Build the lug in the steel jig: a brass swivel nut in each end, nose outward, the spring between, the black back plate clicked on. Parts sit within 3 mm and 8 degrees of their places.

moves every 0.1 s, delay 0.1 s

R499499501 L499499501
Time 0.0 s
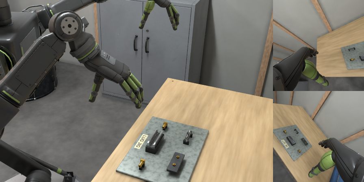C530 R485613430500600499600500496096t515488623i521606624m504606625r487607622l472604602e414609392 L517598530500600500400500504096t515512623i521394624m504394625r487393622l472396602e463583594

Rm500498500
Ri498500500m500481499r500489501l500498501
Ri496500500m500456485r500458494l502476507
Ri495500500m502444462r502436467l506446496
Rm502457456r503447447l507438468
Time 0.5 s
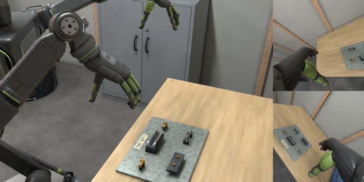C530 R485613430500600500600500496087t515488623i518605624m504574618r487579621l473591608e414609392 L517598529500600500400500504096t515512623i521394624m504394625r487393622l472396602e463583594

Ri498500500m502481467r502475452l504461454
Rl501487464
Rm500499493l501500485
Rt500501500i499499500m500500496r500500498l501500494
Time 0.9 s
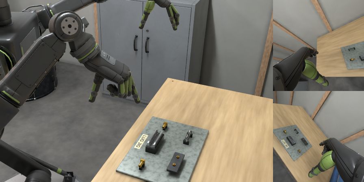C530 R485613430500600500600500496072t515488623i516605624m506544578r490540568l478539564e414609392 L517598529500600500400500504096t515512623i521394624m504394625r487393622l472396602e463583594

R500502502500505500500t500511501i499489501l501500496 L498499503
R502509503500512500500t500512501 L498499505
R505517504501521501500t500515501i500485501 L498499508
R507524504502528502500t500513500i500487500 L497499511
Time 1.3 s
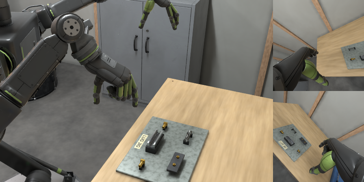C530 R486616430500600500599500484056t515498624i515595625m506544575r490540567l479539560e414609392 L517598531500600500400500504096t515512623i521394624m504394625r487393622l472396602e463583594

R508528504502533502500t500513500i500487500 L496499515
R508529505501534502500t500513500i500488500 L495499518
R508529505501535502500t500512500i500488500e522500510 L494499520
R508528505502535501500t500510500i500488500e522494512 L494499521
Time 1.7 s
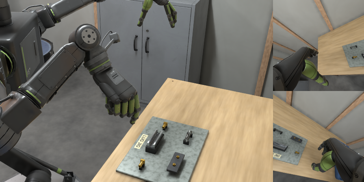C530 R490628432497600504580504440033t515514624i515579625m506544575r490540567l479539560e422611395 L516598537500600500400500504096t515512623i521394624m504394625r487393622l472396602e462584600

R507526504502535501500t500509500i500488500e520489512 L494499523
R507524503502535501500t500509500i500490500e520486513 L494499523
R506521503502535501500t500509500i500495500e520486514 L494499523
R506519503502536500500t500504499i501494499m500500499r500501499e520486515 L494499523
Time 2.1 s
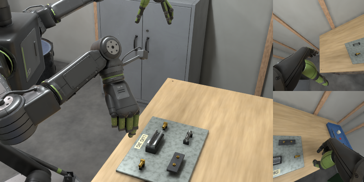C530 R493640433499600508540508408015t515525624i515566626m506544575r490540567l479539560e430607400 L513598546500600500400500504096t515512623i521394624m504394625r487393622l472396602e459586607

R505518503502536500500t502521493i504477492m500500497r500501498l500501498e519486516 L494500522
R504515504502535499500t500506498i501493498m500500499r500500499l500500499e518488516 L494499521
R504513504502535499500t502520494i503483493m500500498r500500498l500500498e516490515 L495498518
R503512503502535499500t499491503i498511504m500500502r500500501l500500501e515491515 L496499515
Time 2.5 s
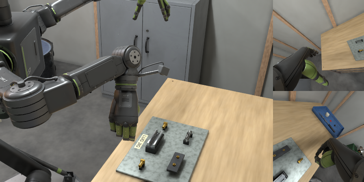C530 R496648435504599511488512401000t516538621i517552622m506544573r490540565l478539559e438601407 L511598555500600500400500504096t515512623i521394624m504394625r487393622l472396602e456587615

R503510503502534498500t500499501i499502501m500499500r500501500l501500500e512487515 L496499511
R503508503502535498500t499491503i498511504m500500502r500500502l501500501e511483516 L497499508
R503507503502535498500i498507502r500500501e509483515
R502506503502535497500e508485514
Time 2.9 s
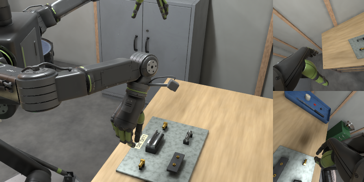C530 R498653436512599510440515421002t515534623i516558625m506544574r490540566l479539559e444596413 L510598559500600500400500504096t515512623i521394624m504394625r487393622l472396602e454588619

R502505502502534497500e506492510
R502504502502535497500e506499507
R502505503502534498500
R502506503502534498500
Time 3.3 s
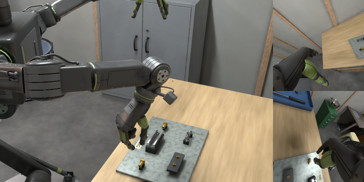C530 R500656436520598505410520462007t515531624i515562626m506544575r490540566l479539559e446592418 L510599559500600500400500504096t515512623i521394624m504394625r487393622l472396602e454588619

R503507503502534497500
R503509503502535497500
R502513503501534497500
R502517503501531498500
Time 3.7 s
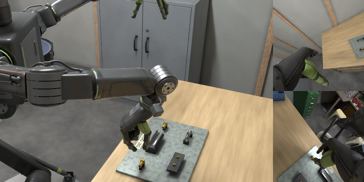C530 R502660437523597496404524512007t515531624i515562626m506544575r490540566l479539559e447595417 L510599559500600500400500504096t515512623i521394624m504394625r487393622l472396602e454588619

R501517503500525498500
R501515502500518498500 L499499501
R500510502500510499500
hold
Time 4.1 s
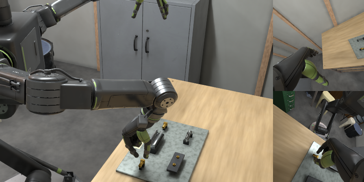C530 R502667438523597488414526543007t515531624i515562626m506544575r490540566l479539559e447599415 L510599559500600500400500504096t515512623i521394624m504394625r487393622l472396602e454588619

hold
R499498500
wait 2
R498497500 L498498501
hold
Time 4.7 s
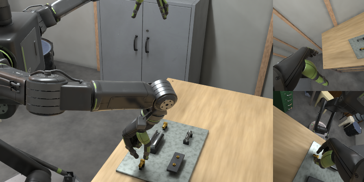C530 R502667438523597488414526544007t515531624i515562626m506544575r490540566l479539559e447600415 L510598559500600500400500504096t515512623i521394624m504394625r487393622l472396602e454588619

hold
hold
R499500501
R499507502500501500500
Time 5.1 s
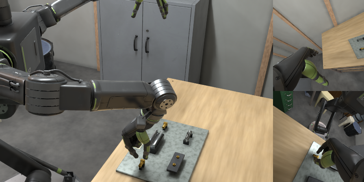C530 R502667438523597488414526544007t515531624i515562626m506544575r490540566l479539559e446600415 L510598559500600500400500504096t515512623i521394624m504394625r487393622l472396602e454588619

R499515504
R498516503500501500500
R498514502t500505500i501494500
R499511501
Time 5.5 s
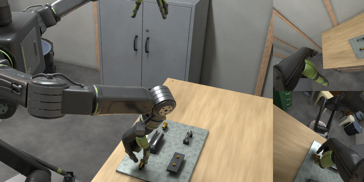C530 R502673439523597488415526545007t515531624i515562626m506544575r490540566l479539559e447602415 L510598560500600500400500504096t515512623i521394624m504394625r487393622l472396602e454588619

R499510501t500505500i501494500
R499505501t500504500i501494500
Rt500499500i501494500
Rt500504498i500495498m500500499
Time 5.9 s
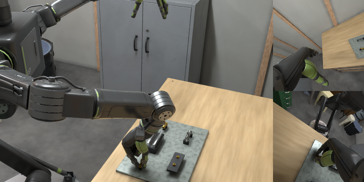C530 R502677439523597488415526545000t515535625i516556627m506544575r490540566l479539559e448604415 L510598559500600500400500504096t515512623i521394624m504394625r487393622l472396602e454588619

R499500500t501509497i501492496m500500497r500500498l500500498
Rt501514495i501490495r500500497
Rm500500497l501500497
Ri502490496m500500497r500500497
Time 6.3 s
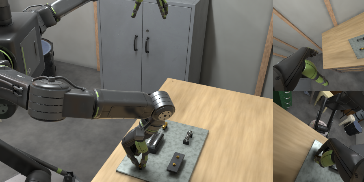C530 R502677439523597488415526545000t515535624i516555626m506544572r490540564l479539558e448604415 L510598560500600500400500504096t515512623i521394624m504394625r487393622l472396602e454588619

Rt501511497m500500497r500500497l501501497
Ri502489496m500500497
R499500501m500500497r500500497l500500498
Rm500500497l500500498
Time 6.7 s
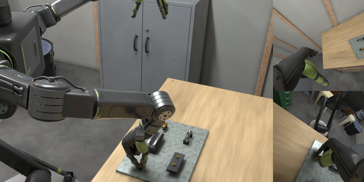C530 R502677439523597488415526545000t515536624i516555626m506544568r490540561l479540555e448604415 L510598559500600500400500504096t515512623i521394624m504394625r487393622l472396602e454588619

Rm500500497r500501497l500500498
hold
Rm500500497r500501498l500501498
R499494500
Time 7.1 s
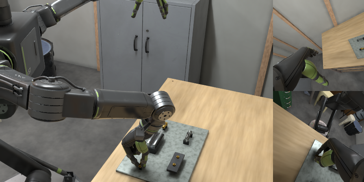C530 R502677439523597488415526545000t515536624i516555626m506544565r490541558l479540552e448604415 L510598559500600500400500504096t515512623i521394624m504394625r487393622l472396602e454588619

R499483501
R500476502500497499500t502511497m500501499r499501499l500501499
R501474505500490499500
R502480508500480499500 L498499501
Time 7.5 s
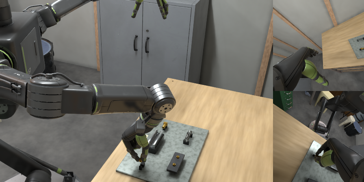C530 R502670440524596489413526542000t515536624i516555626m506545563r490541557l478541551e447602415 L510598559500600500400500504096t515512623i521394624m504394625r487393622l472396602e454588619

R504489512500471499500r500502499
R506497514500467499500
R506499515500465499500
R506499515500465499500
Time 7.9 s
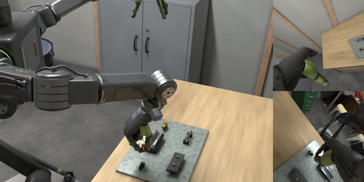C530 R505666445528596500404528502000t515536624i516555626m506545563r490543556l478542551e450599419 L510598560500600500400500504096t515512623i521394624m504394625r487393622l472396602e454588619

R506499515500464499500
R506500514500464499500e508494513
R507500514500465499500e506495511
R507499514500465499500e505497509
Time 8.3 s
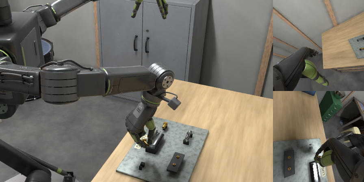C530 R508666452525596515417529452000t515536624i516555626m506545563r490543556l478542551e453598424 L510598560500600500400500504096t515512623i521394624m504394625r487393622l472396602e454588619

R507500514500465499500
R508499515501464499500
R508499516501464499500
R508500515500465499500
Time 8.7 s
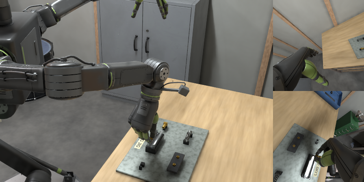C530 R511667459515595526453530417000t515536624i516555626m506545563r490543556l478542551e455597427 L510598560500600500400500504096t515512623i521394624m504394625r487393622l472396602e454588619

R508500515500465499500
R508500515501465500500
R507501516501464500500
R508501516501464500500e502499504
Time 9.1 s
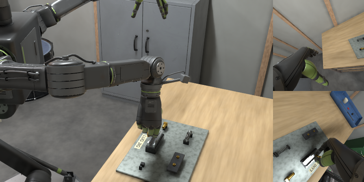C530 R514667465500595531502531405000t515536624i516555626m506545563r490543556l478542551e456597429 L510598560500600500400500504096t515512623i521394624m504394625r487393622l472396602e454588619

R508501516501465500500e502499504
R508501516501465500500
R507502517501464500500
R507501516501466500500
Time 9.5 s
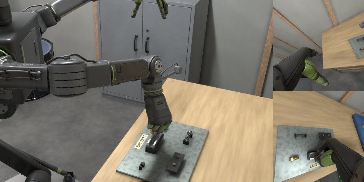C530 R518668472483595527550532420000t515536624i516555626m506545563r490543556l478542551e457597430 L510598560500600500400500504096t515512623i521394624m504394625r487393622l472396602e454588619

R507501516501468500500
R506501514501472500500
R504500509501480499500
R501499505500488499500
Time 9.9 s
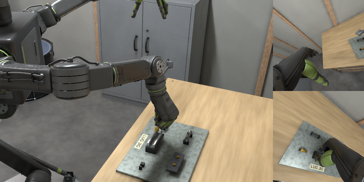C530 R520669478473594518580533450000t515536624i516555626m506545563r490543556l478542551e458599432 L510598560500600500400500504096t515512623i521394624m504394625r487393622l472396602e454588619

R499499502500495500500
hold
hold
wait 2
R499499499
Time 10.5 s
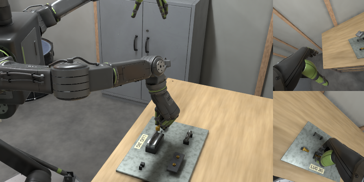C530 R521669479472595516583533455000t515536624i516555626m506545563r490543556l478542551e458600432 L510598560500600500400500504096t515512623i521394624m504394625r487393622l472396602e454588619

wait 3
R499500499
R500501499500499500500
R500502499
R500503500
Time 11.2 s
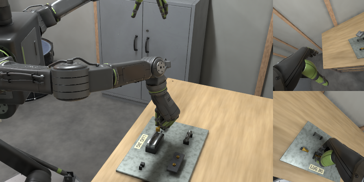C530 R521670479472594516584533456000t515536624i516555626m506545563r490543556l478542551e458600431 L510598560500600500400500504096t515512623i521394624m504394625r487393622l472396602e454588619

R500504500
R500503500
R500503501
R500504501
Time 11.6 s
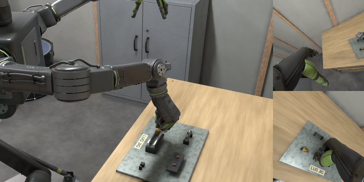C530 R521672479471594516584533456000t515536624i516555626m506545563r490543556l478542551e458601432 L510598560500600500400500504096t515512623i521394624m504394625r487393622l472396602e454588619

R499504500
R499504500
R499503500
R499502500
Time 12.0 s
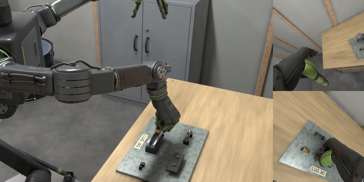C530 R521674479471594516584533456000t515536624i516555626m506545563r490543556l478542551e459602432 L510598560500600500400500504096t515512623i521394624m504394625r487393622l472396602e454588619

hold
R499500500
hold
R499499500
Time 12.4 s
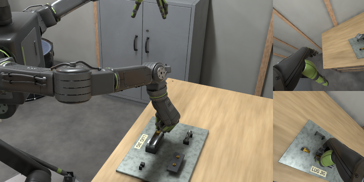C530 R521675479471594516584533456000t516536624i516555626m506545563r490543556l478542551e459603432 L510598560500600500400500504096t515512623i521394624m504394625r487393622l472396602e454588619

hold
Rt501506498i501495498
R499498500t500499500i500499500
Rt500498500i500502500
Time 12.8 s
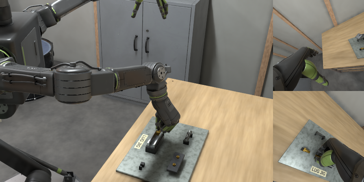C530 R521674479471594516584533456000t516536624i516556626m506545563r490543556l478542551e459603432 L510598560500600500400500504096t515512623i521394624m504394625r487393622l472396602e454588619

Rt500496500i499504500
Rt500495500i499507500m500500502r500499502l500499501
Rt500495500i499507500m500498507r500496504l501498505
R499494499t500498500i499506500m500499504r500499505l500499504
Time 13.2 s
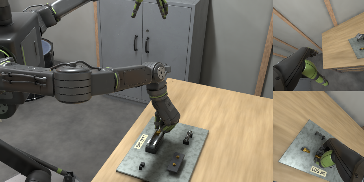C530 R521674479471594516584533456006t515531624i516559625m506545564r490543557l478541551e459603432 L510598560500600500400500504096t515512623i521394624m504394625r487393622l472396602e454588619

R499486499i499505500m500499507r500499503l501498504
R499480502499500497500t500501500m500500505r500501505l500499504
R498480507496500493500i499500500l501499504
R498486514493500489500i500498500
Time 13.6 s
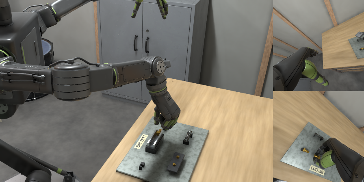C530 R521668480475596515585529456009t515530624i515565625m506544572r490541562l478539557e458600432 L510598560500600500400500504096t515512623i521394624m504394625r487393622l472396602e454588619

R497496521491500484500m500500502r500500502e505486517
R497502521491500483500l500500501e506490518
R498503516493500486500r500499501
R498503509496500492500r500499501
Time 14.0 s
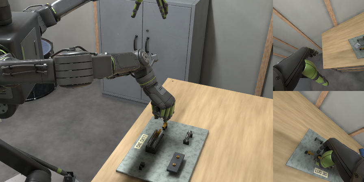C530 R521667488496600503588505454008t515530624i515563625m506544574r490541565l479539559e459595437 L510598560500600500400500504096t515512623i521394624m504394625r487393622l472396602e454588619

R498501504
hold
hold
hold
R503506498
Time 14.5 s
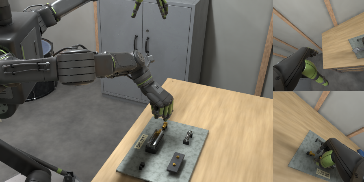C530 R521668489500600500589500454008t515530624i515563625m506544574r490540566l479539559e460595440 L510598560500600500400500504096t515512623i521394624m504394625r487393622l472396602e454588619

R507512496
R507514496
R504512498t500505500i501495500
R501511499
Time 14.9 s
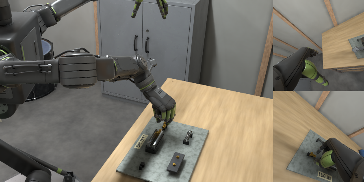C530 R524672488500600500589500453008t515530624i515563625m506544574r490540566l479539559e461597440 L510598560500600500400500504096t515512623i521394624m504394625r487393622l472396602e454588619

R499508499t500505500i501495500
R499504499t499505500i500495500
Rt500505500i500495500
Rt500501499i500498499
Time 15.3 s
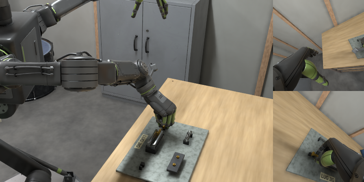C530 R524676488500600500589500454000t515535625i516558626m506544574r490540566l479539559e462600441 L510598560500600500400500504096t515512623i521394624m504394625r487393622l472396602e454588619

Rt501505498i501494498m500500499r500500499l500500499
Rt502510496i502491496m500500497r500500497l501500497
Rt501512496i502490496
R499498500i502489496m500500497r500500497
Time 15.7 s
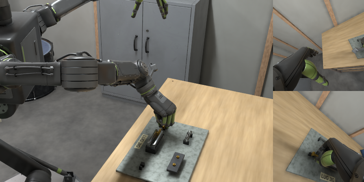C530 R524676488500600500589500454000t515536624i516556625m506544573r490540565l479539558e462600441 L510598560500600500400500504096t515512623i521394624m504394625r487393622l472396602e454588619

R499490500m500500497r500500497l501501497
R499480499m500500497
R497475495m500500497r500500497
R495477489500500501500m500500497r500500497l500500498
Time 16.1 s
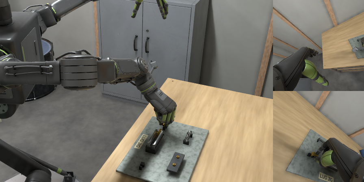C530 R524672488500600500589500453000t515540623i517552624m507544569r490540561l479540555e461598440 L510598560500600500400500504096t515512623i521394624m504394625r487393622l472396602e454588619

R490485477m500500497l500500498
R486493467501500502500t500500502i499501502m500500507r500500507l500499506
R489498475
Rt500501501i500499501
